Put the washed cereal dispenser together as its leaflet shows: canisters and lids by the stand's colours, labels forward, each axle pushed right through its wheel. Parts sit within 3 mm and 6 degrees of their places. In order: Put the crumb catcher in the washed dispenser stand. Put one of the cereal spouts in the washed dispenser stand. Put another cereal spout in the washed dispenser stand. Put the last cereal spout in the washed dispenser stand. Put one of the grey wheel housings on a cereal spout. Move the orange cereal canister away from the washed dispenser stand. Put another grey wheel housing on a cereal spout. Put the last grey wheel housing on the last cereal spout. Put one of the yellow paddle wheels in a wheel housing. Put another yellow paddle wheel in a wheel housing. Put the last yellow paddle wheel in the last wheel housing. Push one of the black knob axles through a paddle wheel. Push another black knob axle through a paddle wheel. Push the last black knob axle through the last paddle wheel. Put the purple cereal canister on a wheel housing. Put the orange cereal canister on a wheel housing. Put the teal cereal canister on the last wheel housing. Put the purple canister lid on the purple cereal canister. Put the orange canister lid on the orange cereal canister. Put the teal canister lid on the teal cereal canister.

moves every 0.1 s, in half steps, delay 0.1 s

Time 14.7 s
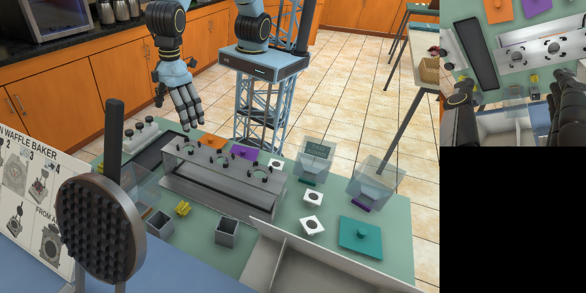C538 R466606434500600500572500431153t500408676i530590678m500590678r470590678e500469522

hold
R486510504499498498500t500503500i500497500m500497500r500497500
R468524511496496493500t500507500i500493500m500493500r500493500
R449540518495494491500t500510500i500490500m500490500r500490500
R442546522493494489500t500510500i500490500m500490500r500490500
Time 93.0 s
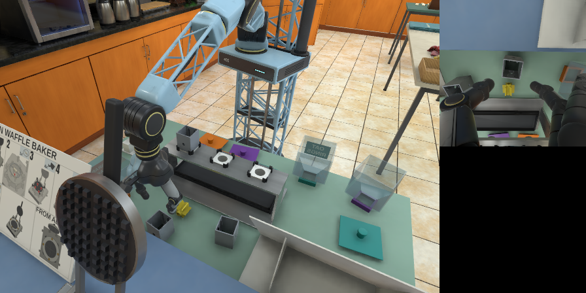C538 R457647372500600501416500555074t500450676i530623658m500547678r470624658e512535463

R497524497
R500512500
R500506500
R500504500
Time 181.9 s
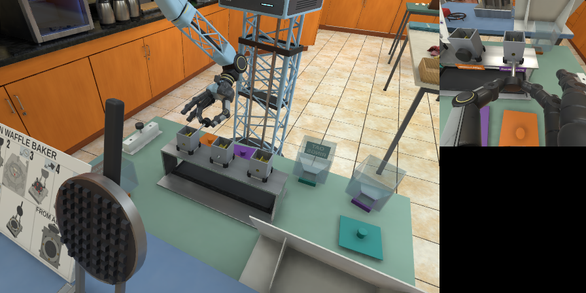C538 R490636468460553425412500547030t500472675i530595676m500525677r470594676e444513500

R497500495
R497502495
hold
R497500497
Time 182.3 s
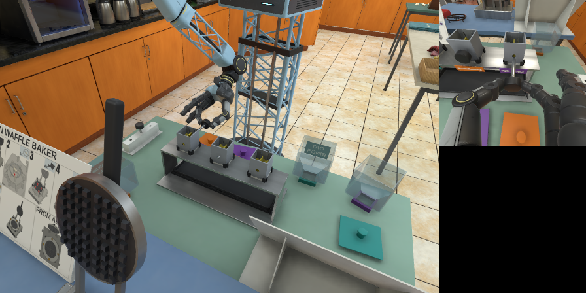C538 R490636467460553425412500547030t500472675i530595676m500525677r470594676e444512500

hold
hold
hold
R500500500
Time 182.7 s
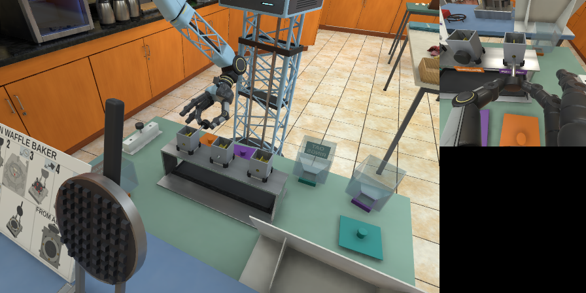C538 R490636466460553425412500547030t500472675i530595676m500525677r470594676e444512500

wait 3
R499500498
R497502495499500502500
R495502491
R495502491
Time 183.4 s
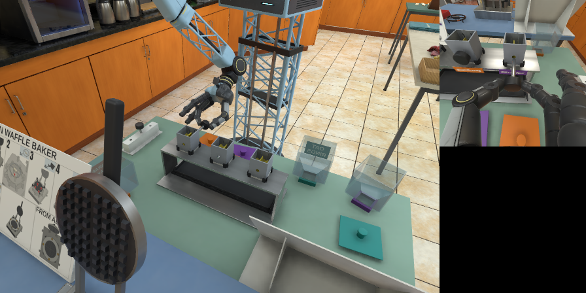C538 R489636465460552425412499547030t500472675i530595676m500525677r470594676e444512500

R495500491
R494500491
R493500489
R495500489
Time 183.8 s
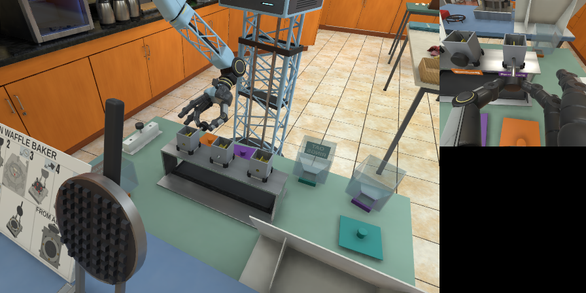C538 R488636463460552425412499547030t500472675i530595676m500525677r470594676e444511500

R495498489
R495498489
R493500489
R495500491
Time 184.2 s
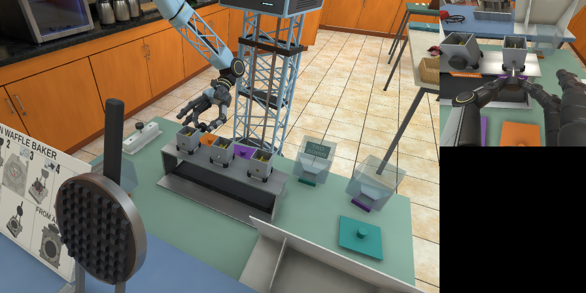C538 R487636461460552425412499547030t500472675i530595676m500525677r470594676e444510499

R495500491
R495498491
R495500489
R495500489
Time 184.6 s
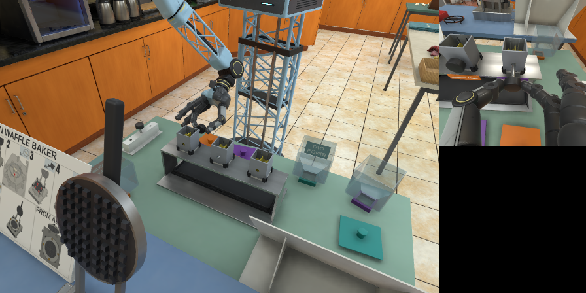C538 R486636459460552425412499547030t500472675i530595676m500525677r470594676e444509499

R495500489
R493498489
R493498489
R493500489
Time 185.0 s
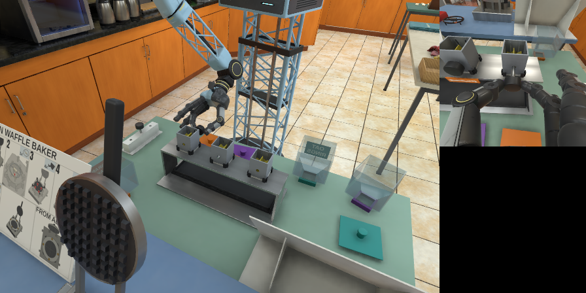C538 R485636457460552425412499547030t500472675i530595676m500525677r470594676e444508499

R495500491
R495500491
R495498489
R493498489
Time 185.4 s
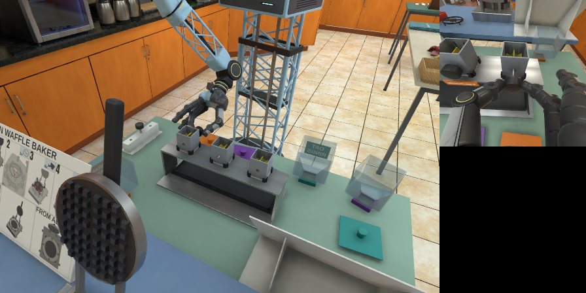C538 R484636455460552425412499547030t500472675i530595676m500525677r470594676e444507499

R493500489
R495500491
R495500489
R495500489
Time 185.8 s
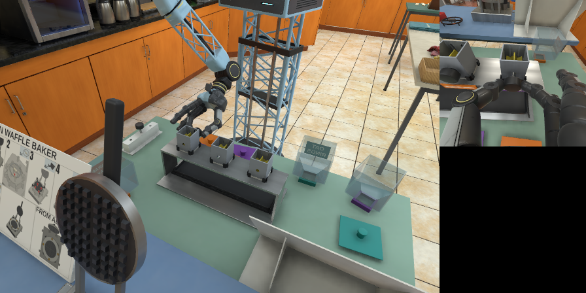C538 R482636452460552425412499547030t500472675i530595676m500525677r470594676e444506499

R495500489
R495498491
R495498489
R495500489
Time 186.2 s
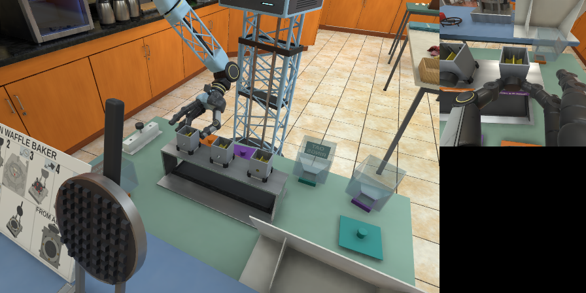C538 R481636450460552425412499547030t500472675i530595676m500525677r470594676e444505499

R495500491
R500498500
hold
hold
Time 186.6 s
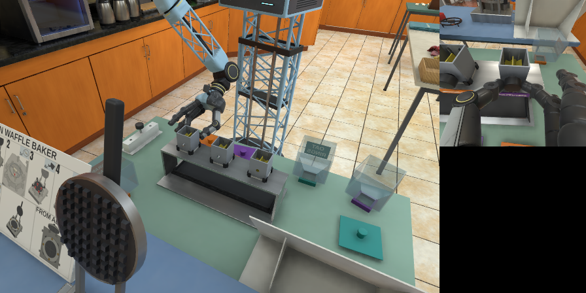C538 R481636450460552425412499547030t500472675i530595676m500525677r470594676e444504499

R500500500
hold
hold
Rt500516494m500477492
Rt500505498m500492498
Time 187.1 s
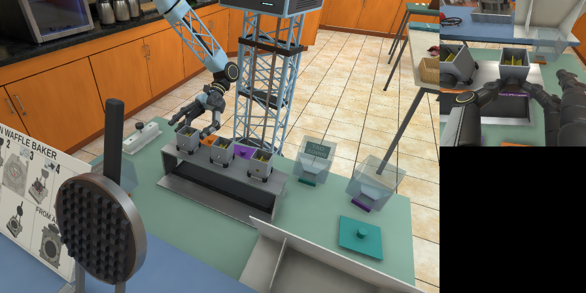C538 R481636450460552425412499547030t500472675i530595676m500525677r470594676e444504499

Rt500499500m500500501
Rm500500499
Rt500499500m500500499
Rt500499500m500500499
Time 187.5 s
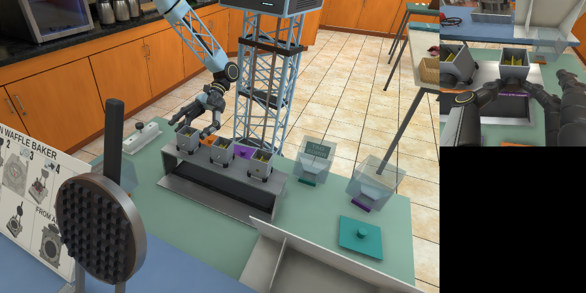C538 R481636450460552425412499547034t500470675i530595676m500528678r470594676e444504499

Rt500497500m500502500
Rt500493500i500510495m500507500r500510495
Rt500493500i500517490m500508500r500520489
Rt500496500i500517490m500505500r500520489
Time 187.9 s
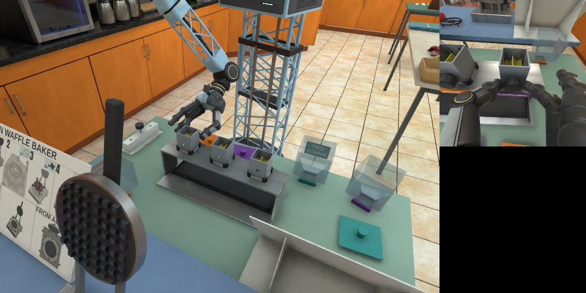C538 R481636450460552425412499547039t500468675i530597676m500530678r470596675e444504499

R501500502i500515490r500515490
R505498509i500514490r500512491
R512496520i500510492r500509493
R516496527i500506494r500507495
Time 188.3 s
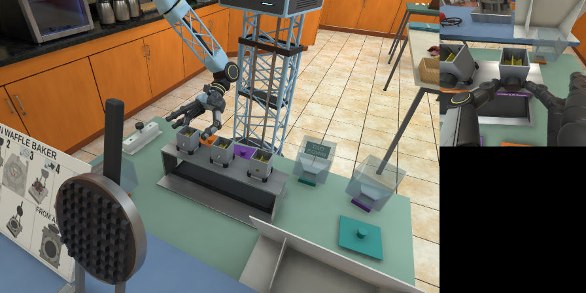C538 R481636450460552425412499547048t500464676i530618663m500535678r470618663e444505499

R516496529
R509496518i500503497
Ri500503497r500501499
Ri500503497
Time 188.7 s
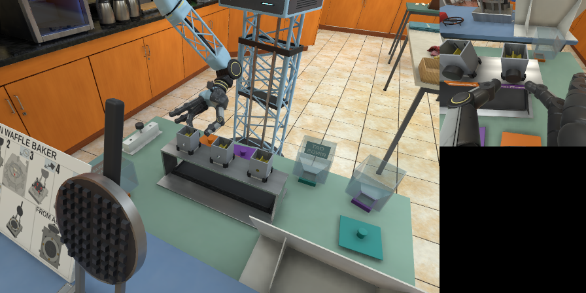C538 R484635455460552425412499547048t500464676i530620661m500535678r470623658e444506500

Ri500503497
R499502502501500498500t500497500i500503497m500502500r500502498
R495510514511500493500i500503497
R489518528522500488500
R471526537533500483500i500503497
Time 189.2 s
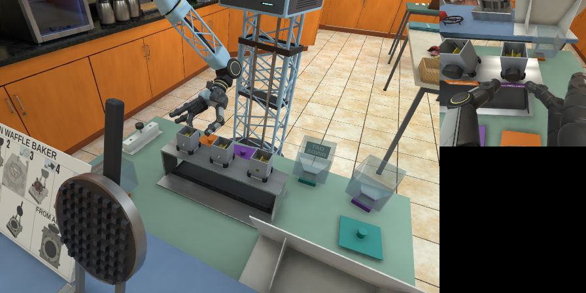C538 R483637457462557427412500547052t500462676i530618663m500536678r470623659e442503501

R452532538542500478500i500503497
R440530537545500475500
R434522532545500475500i500505496e495398535
R429518529543500476500i500506495e503402526
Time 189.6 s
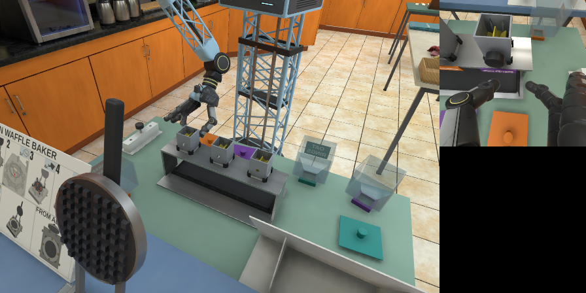C538 R476643464470576443412500547053t500461676i530615665m500537678r470623659e440490506

R426514526543500476500e522408504
R423510523542500478500i500505496e537416484
R423504521540500479500i500505496e552428463
R421502521540500479500i500505496
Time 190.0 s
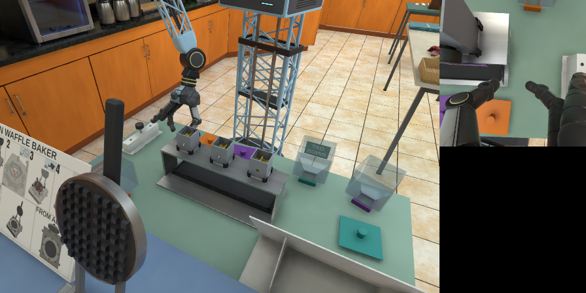C538 R459647471484594470412500547053t500461676i530620661m500537678r470623659e444470508

R417500522538500479500i500503497
R417498522538500481500
R415494523538500481500
R416490525538500481500e568524424
